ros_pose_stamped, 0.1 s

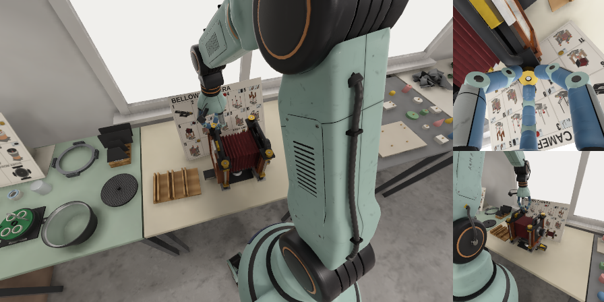R 470 4 258, 1 0 -100, 96 27 0, 20, tips 0 -18 147, 16 8 146, -15 9 147. Base. Camera 33 177 771, 50 -26 -83, -46 -89 0
pose: {position: {x: 0.4704, y: 0.0040, z: 0.2584}, orientation: {x: 0.605, y: 0.796, z: 0.001, w: 0.003}}
gripper: {position: 0.0196}
thumb: {thumb_x: 0.0000, thumb_y: -0.0179, thumb_z: 0.1466}
index: {index_x: 0.0157, index_y: 0.0083, index_z: 0.1461}
middle: {middle_x: -0.0150, middle_y: 0.0094, middle_z: 0.1468}
base: {forward: 0.0000, left: 0.0000, turn_left: 0.000}

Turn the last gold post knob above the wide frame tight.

pose: {position: {x: 0.4706, y: 0.0037, z: 0.2591}, orientation: {x: 0.619, y: 0.785, z: 0.001, w: 0.003}}
gripper: {position: 0.0051}
thumb: {thumb_x: 0.0000, thumb_y: -0.0134, thumb_z: 0.1446}
index: {index_x: 0.0097, index_y: 0.0068, index_z: 0.1436}
middle: {middle_x: -0.0095, middle_y: 0.0044, middle_z: 0.1438}
